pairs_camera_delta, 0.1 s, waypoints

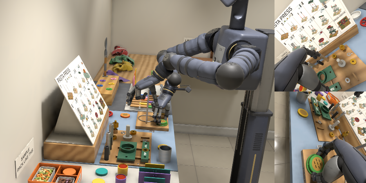R 121 146 1776, -7 95 30, -65 19 -74, 45, tips 15 11 124, 25 72 125, 7 71 125, -10 42 56, -22 42 51. L 25 49 1520, -6 95 31, 100 7 -3, 96, tips 15 12 123, 23 -106 124, 6 -106 125, -10 -40 69, -21 -38 64. Base. Camera 1521, 6 -95 -31

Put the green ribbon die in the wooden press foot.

R: position x=+0 y=+2 z=+1 rotation rx=+0.3 ry=+0.1 rz=+0.4 grip=-14 thumb thumb_x=+1 thumb_y=+4 thumb_z=+0 index index_x=+0 index_y=-1 index_z=+0 middle middle_x=+0 middle_y=-1 middle_z=+0 ring ring_x=+1 ring_y=+0 ring_z=+0 little little_x=+0 little_y=+0 little_z=+0 | L: position x=+6 y=+6 z=+2 grip=-13 thumb thumb_x=+0 thumb_y=-12 thumb_z=+1 index index_x=+0 index_y=+15 index_z=+1 middle middle_x=+0 middle_y=+12 middle_z=+0 ring ring_x=+0 ring_y=+0 ring_z=-3 little little_x=+0 little_y=-1 little_z=-5 | base forward=+0 left=+0 turn_left=+0.0
